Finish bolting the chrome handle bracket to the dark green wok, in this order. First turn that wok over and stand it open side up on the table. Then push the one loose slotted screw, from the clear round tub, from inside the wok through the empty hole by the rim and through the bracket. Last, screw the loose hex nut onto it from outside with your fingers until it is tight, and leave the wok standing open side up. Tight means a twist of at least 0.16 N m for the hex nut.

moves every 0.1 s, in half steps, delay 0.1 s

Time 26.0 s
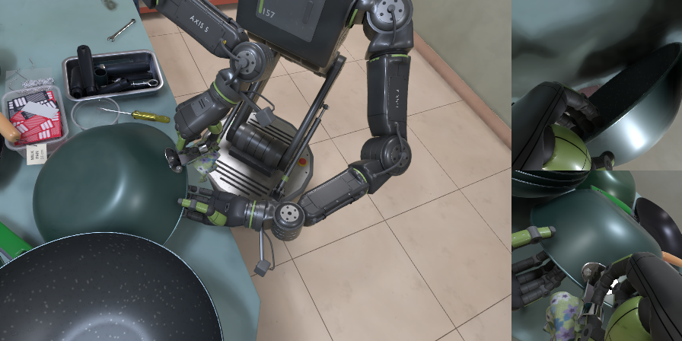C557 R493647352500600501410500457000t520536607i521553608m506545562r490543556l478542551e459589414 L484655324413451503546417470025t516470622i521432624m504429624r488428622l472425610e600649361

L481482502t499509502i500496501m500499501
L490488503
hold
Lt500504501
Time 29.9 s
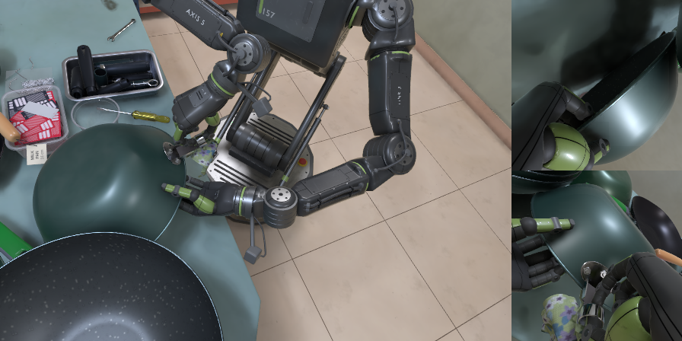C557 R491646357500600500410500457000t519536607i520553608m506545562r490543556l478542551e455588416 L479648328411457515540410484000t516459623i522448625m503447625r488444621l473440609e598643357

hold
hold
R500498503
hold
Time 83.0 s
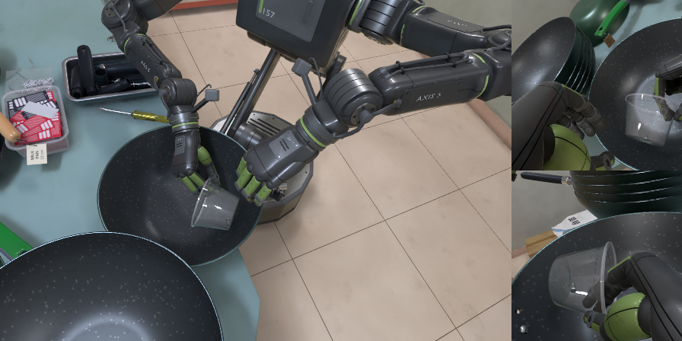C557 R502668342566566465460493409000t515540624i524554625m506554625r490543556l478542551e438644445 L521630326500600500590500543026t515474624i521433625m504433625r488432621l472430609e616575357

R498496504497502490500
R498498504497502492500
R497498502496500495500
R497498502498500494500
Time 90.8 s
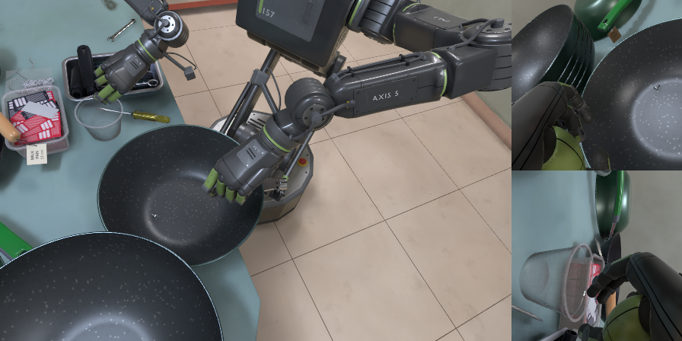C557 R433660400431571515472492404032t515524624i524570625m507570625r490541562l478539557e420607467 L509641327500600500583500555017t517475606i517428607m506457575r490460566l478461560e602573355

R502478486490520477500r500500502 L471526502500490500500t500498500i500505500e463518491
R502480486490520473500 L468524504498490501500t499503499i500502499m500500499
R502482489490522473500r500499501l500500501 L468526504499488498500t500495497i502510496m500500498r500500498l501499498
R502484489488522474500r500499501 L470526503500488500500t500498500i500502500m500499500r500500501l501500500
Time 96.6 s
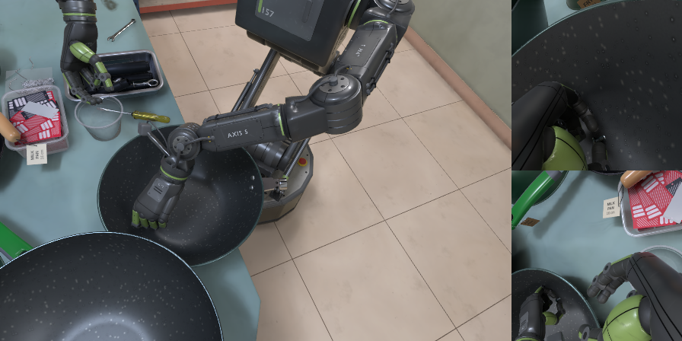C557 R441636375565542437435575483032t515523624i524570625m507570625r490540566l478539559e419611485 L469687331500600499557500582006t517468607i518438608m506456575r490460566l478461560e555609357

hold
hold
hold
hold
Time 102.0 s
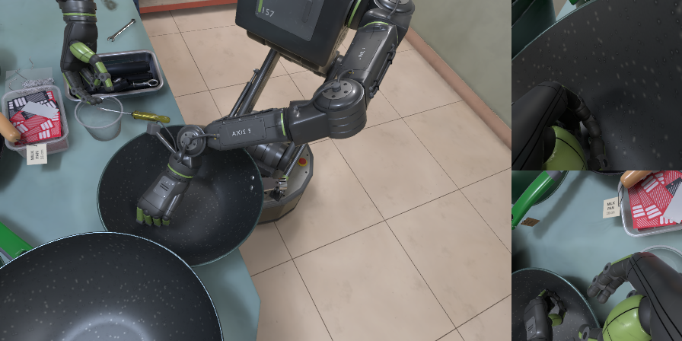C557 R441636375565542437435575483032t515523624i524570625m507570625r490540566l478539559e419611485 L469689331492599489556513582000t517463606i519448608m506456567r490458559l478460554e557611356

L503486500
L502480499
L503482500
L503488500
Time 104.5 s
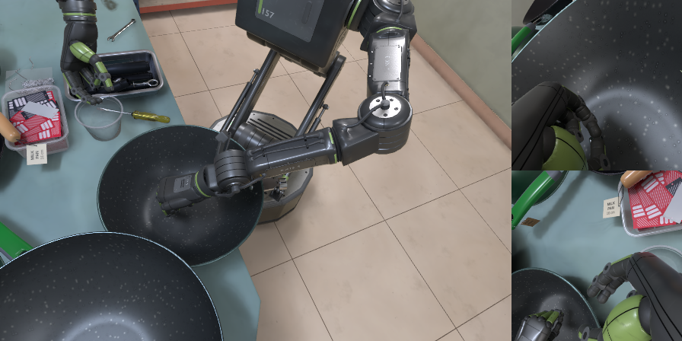C557 R441635375565542437435575483032t515523624i524570625m507570625r490540566l478539559e419612485 L481685338495600498600505496000t518463606i519448608m506456567r490458559l478460554e577611349

L516498511500538497500
L516498511500536497500
L516498511500536497500
L516498511500536497500e484508505
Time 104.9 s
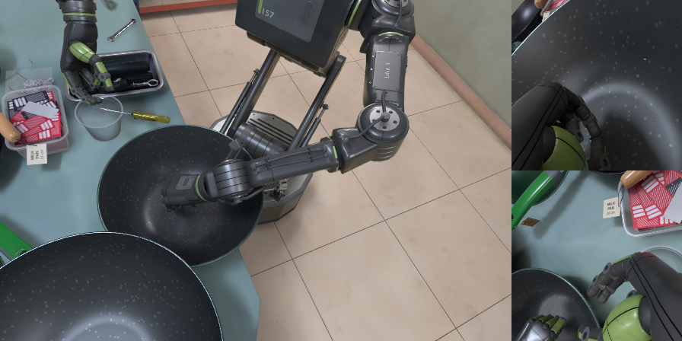C557 R441636375565542437435575483032t515523624i524570625m507570625r490540566l478539559e419612485 L484685340497600499595503468000t518463606i519448608m506456567r490458559l478460554e578617350

L516498511500536497500
L514496509500534497500
L514500509500534497500
L513500508500530497500
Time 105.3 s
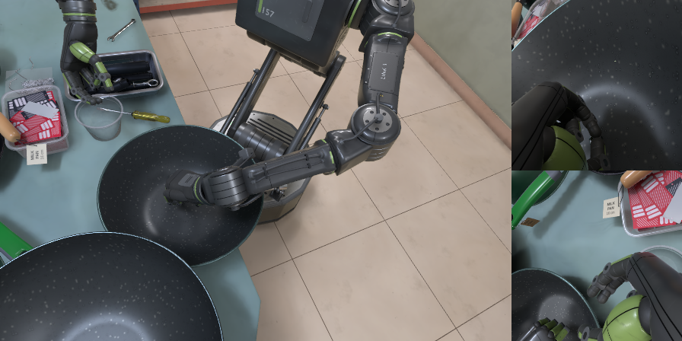C557 R441636375565542437435575483032t515523624i524570625m507570625r490540566l478539559e419611485 L488684343499600500581501441000t518463606i519448608m506456567r490458559l478460554e574620351

L512504506500522497500
L508506504499514498500
L504508502
L503508500
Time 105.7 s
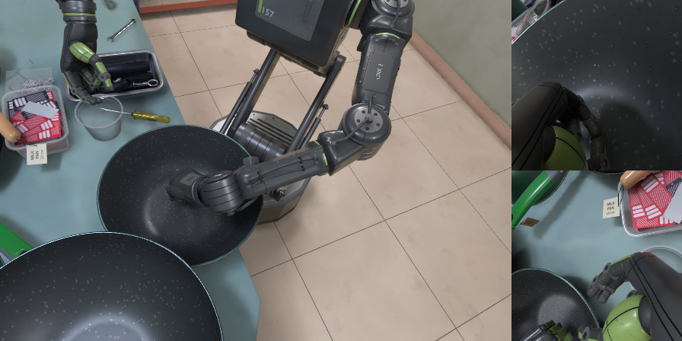C557 R441636375565542437435575483032t515523624i524570625m507570625r490540566l478539559e419611485 L489686344500600500571500430000t518463606i519448608m506456567r490458559l478460554e571621352

L503504500500500500500
hold
L501498502
hold
hold
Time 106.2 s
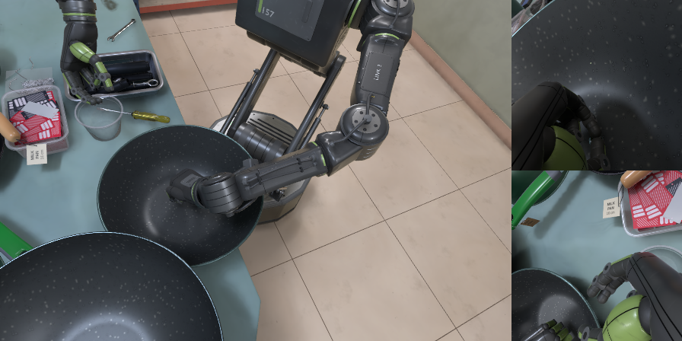C557 R441636375565542437435575483032t515523624i524570625m507570625r490540566l478539559e419611485 L489687344501600500571500430000t518463606i519448608m506456567r490458559l478460554e571622352

L503502500
L503506500
L501508502
L501506502
L503498500t500498499
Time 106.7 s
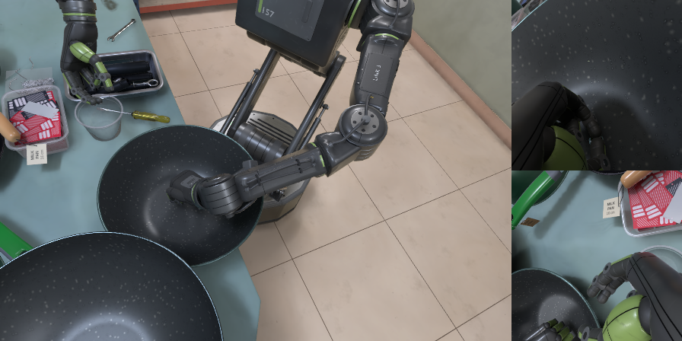C557 R441636375565542437435575483032t515523624i524570625m507570625r490540566l478539559e419611485 L489689344501600500571500430000t518463606i519448608m506456567r490458559l478460554e571623353

hold
hold
hold
hold
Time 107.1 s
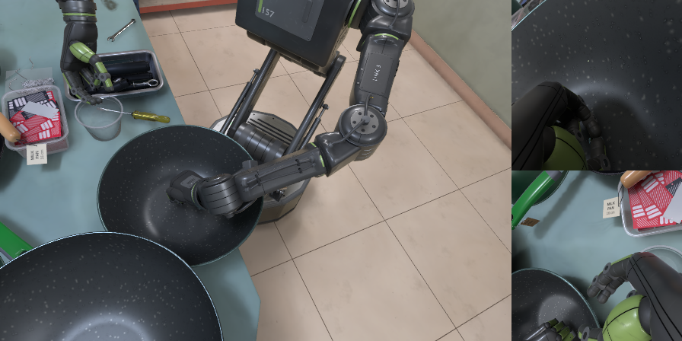C557 R441636375565542437435575483032t515523624i524570625m507570625r490540566l478539559e419611485 L490688344501600500571500430000t518463606i519448608m506456567r490458559l478460554e571623353

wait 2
Lt500499499i500501499
Lt500501500i500499500
L501496502t500503500i500497500
Lt500505501i499495500
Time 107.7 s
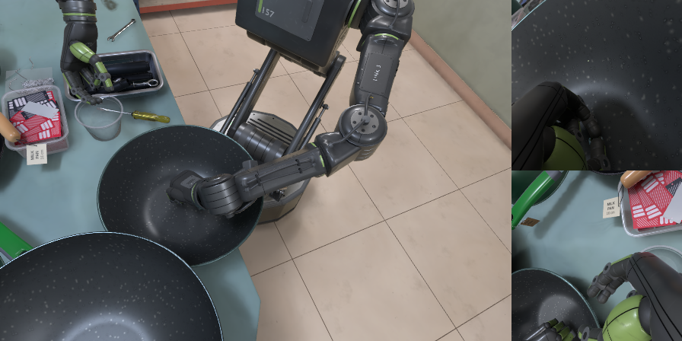C557 R441636375565542437435575483032t515523624i524570625m507570625r490540566l478539559e419611485 L490689343501600500571500430000t518464606i519448608m506456567r490458559l478460554e571623353

Lt500506501i499491500m500500502r500500502l500500502
L503498500t500502500i499493500m500500505l501501504
Lm500500505
Lm500500505r500500502l501501503
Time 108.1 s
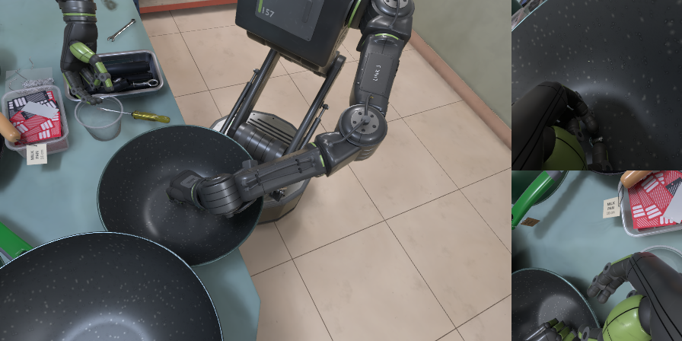C557 R441636375565542437435575483032t515523624i524570625m507570625r490540566l478539559e419611485 L489688344501600500571500430006t518469607i518439608m506456569r490458560l478460556e571623353

Lm500500502l500500502
Lm500500502r500500502l500500502
Lr500500502
Lr500500502
L501494502
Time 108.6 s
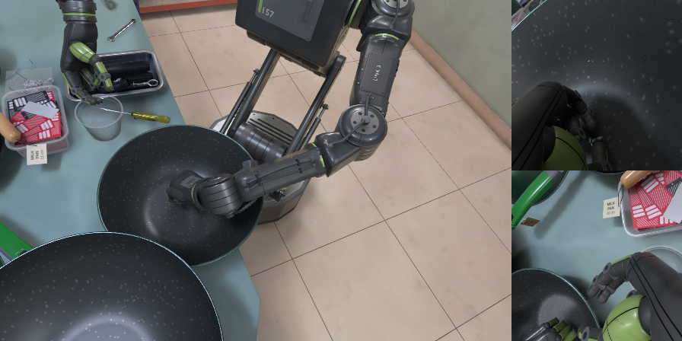C557 R441636375565542437435575483032t515523624i524570625m507570625r490540566l478539559e419611485 L490688343501600500571500430006t518468606i518438608m506457574r490459564l479461559e571623353

L501488502r500501501
L503482500r500501501
L503476500
L503482500r500501501
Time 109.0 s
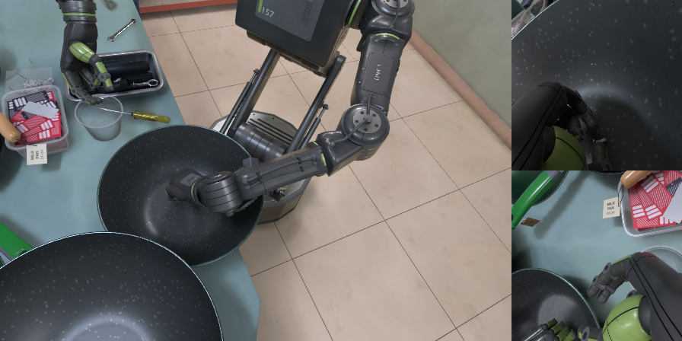C557 R441636375565542437435575483032t515523624i524570625m507570625r490540566l478539559e419611485 L490686344501600500571500430006t518468606i518438608m506457574r490459565l479461560e571622352

hold
L501496502
hold
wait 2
L503498500500490500500
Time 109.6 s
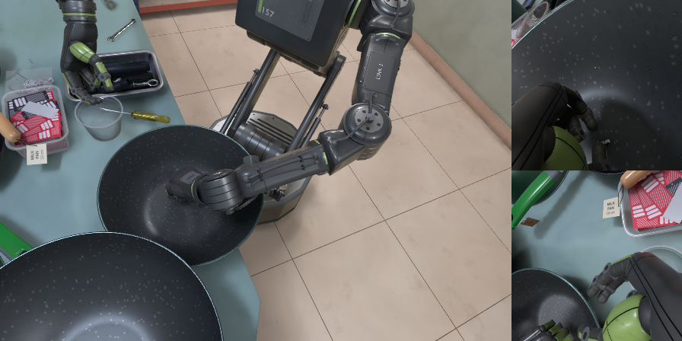C557 R441636375565542437435575483032t515523624i524570625m507570625r490540566l478539559e419611485 L489684344501600500571500430006t518468606i518438608m506457574r490460566l479461560e572621352

L503498500500476500500
L503498500498464501500
L503498500498454501500e539482488
L503498500500440500500
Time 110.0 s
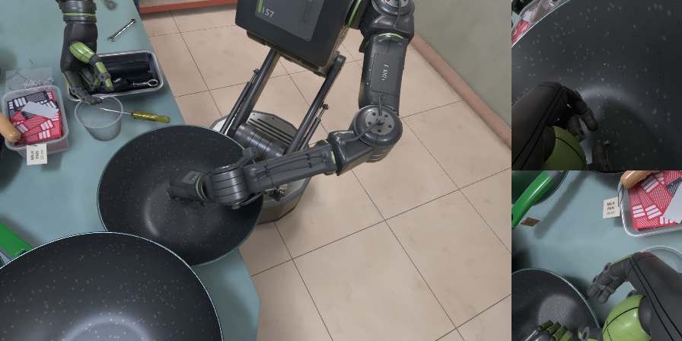C557 R441636375565542437435575483032t515523624i524570625m507570625r490540566l478539559e419611485 L489684344501600500584499446006t518468606i518438608m506457574r490460566l479461560e576620351

L503498500500432500500
L501496502500438503500e517446492
L501496502500446503500
L501498502500448500500
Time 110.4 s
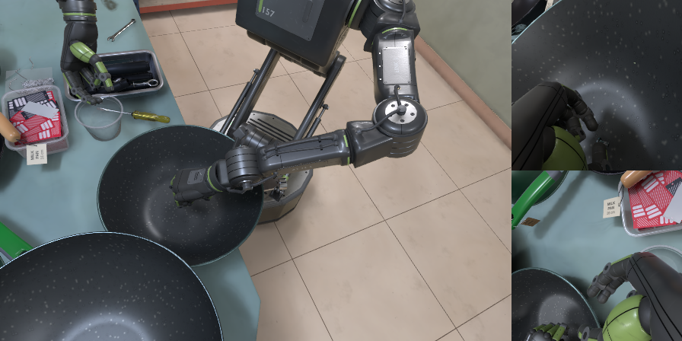C557 R441635375565542437435575483032t515523624i524570625m507570625r490540566l478539559e419611485 L490684343501600499599499490006t518468606i518438608m506457574r490460566l479461560e583611348

L502500503502450499500e488464501
L502496503501450502500e502500499
Re500500500 L502498503500448500500e509528498
L502498499500438500500
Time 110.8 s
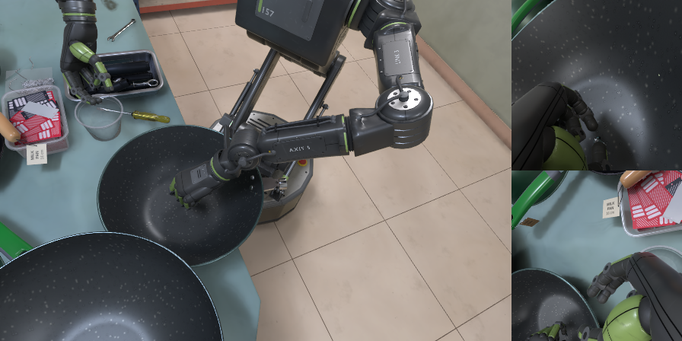C557 R441635375565542437436575483032t515523624i524570625m507570625r490540566l478539559e419611485 L490684344501600500596499528006t518468606i518438608m506457574r490460566l479461560e583604348

L502500499500430500500
L497496500498426501500
L500496500498426501500
L500498500498428501500
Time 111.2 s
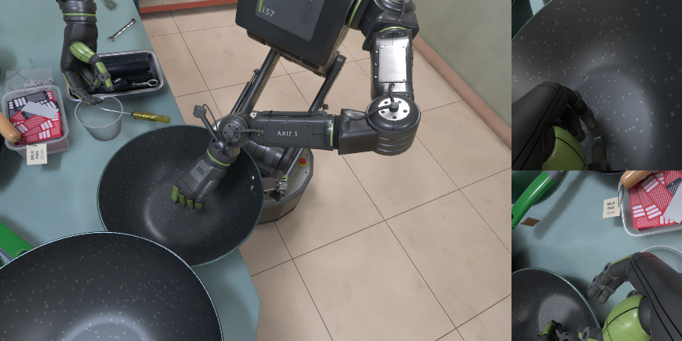C557 R441636375565542437435575483032t515523624i524570625m507570625r490540566l478539559e419611485 L490684344501600500569499572006t518468606i518438608m506457574r490460566l479461560e580610349

L502498499499428498500e441514515
L503498500499428498500
L503498500499428498500
L501500502500426500500e438516524
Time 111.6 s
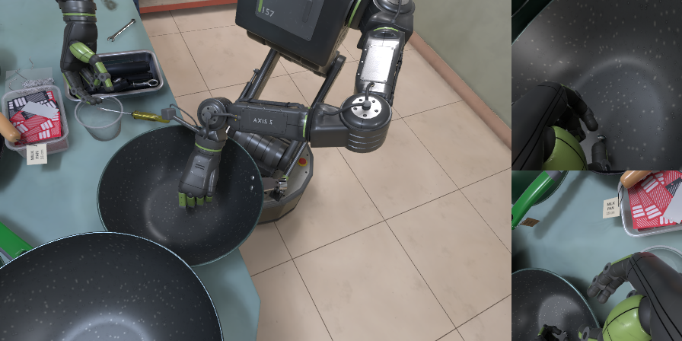C557 R441636375565542437435575483032t515523624i524570625m507570625r490540566l478539559e419611485 L490684344501600500521500598006t518468606i518438608m506457574r490460566l479461560e569614352

L501498502500428500500
L503498500499434498500e443510528
L503498500499440498500
L502498499498448501500e458506524
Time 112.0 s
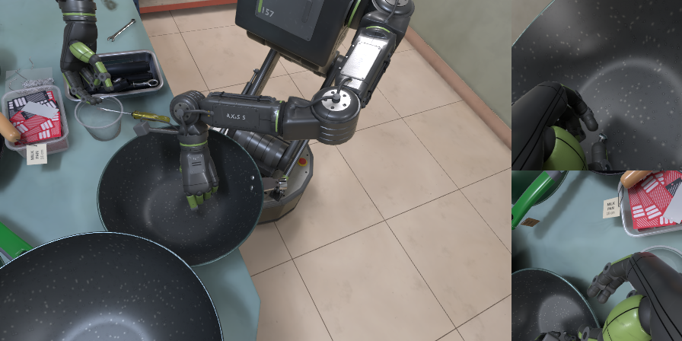C557 R441635375565542437435575483032t515523624i524570625m507570625r490540566l478539559e419611484 L490684344501600500468500595006t518468606i518438608m506457574r490460566l479461560e557617357

L503498500500458500500
L503496500500468500500
L501498502500478500500
hold
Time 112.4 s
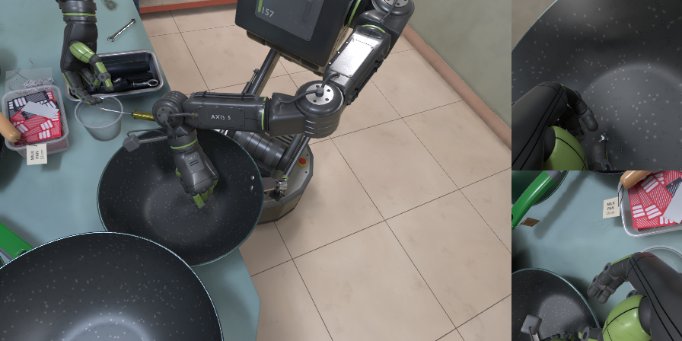C557 R441636375565542437435575483032t515523624i524570625m507570625r490540566l478539559e419611484 L489684344501600500442500581006t518468606i518438608m506457574r490460566l479461560e550619362

L503498500e500510503
hold
L503498500500500500500
L503498500498500501500
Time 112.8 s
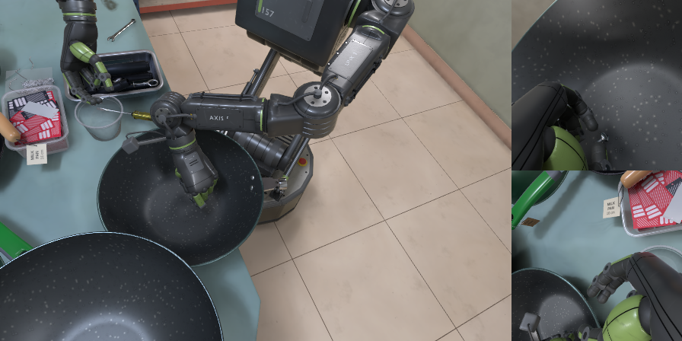C557 R441636375565542437435575483032t515523624i524570625m507570625r490540566l478539559e419611484 L490684344501600500440501580006t518468606i518438608m506457574r490460566l479461560e549620363

L504500502493500508500
L510502503490500513500
L512504503489502516500
L511506504490502517500
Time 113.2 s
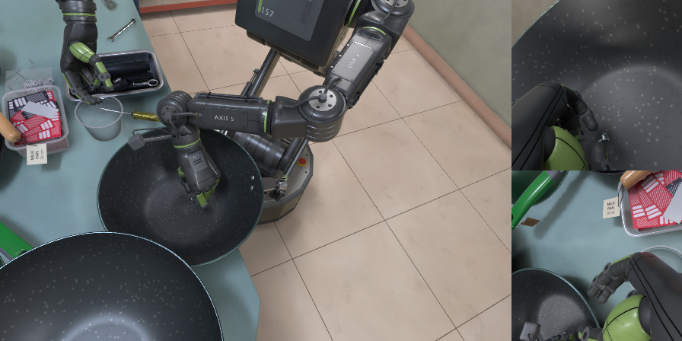C557 R441636375565542437436575483032t515523624i524570625m507570625r490540566l478539559e419611484 L490685344495600495440501580006t518468606i518438608m506457574r490460566l479461560e552621361

L510508503492500513500
L507508502493500508500
L506508501
L504506499
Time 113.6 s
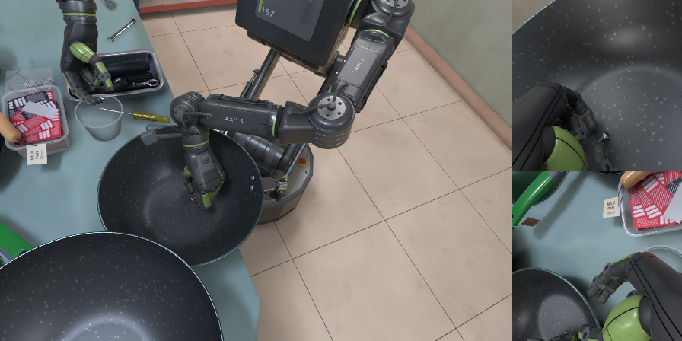C557 R441636375565542437435575483032t515523624i524570625m507570625r490540566l478539559e419611484 L491687344486598489441500580006t518468606i518438608m506457574r490460566l479461560e556623359

hold
hold
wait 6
L501502502
L501506502
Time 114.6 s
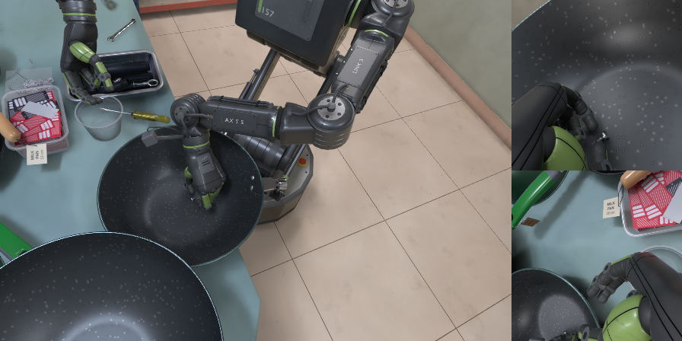C557 R441636375565542437435575483032t515523624i524570625m507570625r490540566l478539559e419611484 L491688344486598489440501580006t518468606i518438608m506457574r490460566l479461560e557623359

L502504499
L502500499
L503500500
hold
L503500500
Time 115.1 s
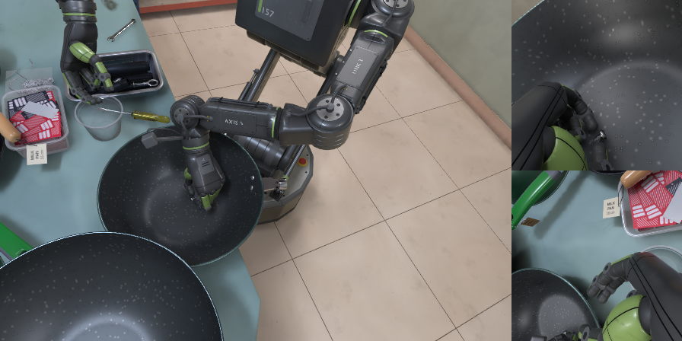C557 R441636375565542437435575483032t515523624i524570625m507570625r490540566l478539559e419611484 L491689344486598489440501580006t518468606i518438608m506457574r490460566l479461560e556624359

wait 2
Lt500495500i501505500
hold
Li500505500
Li500505500
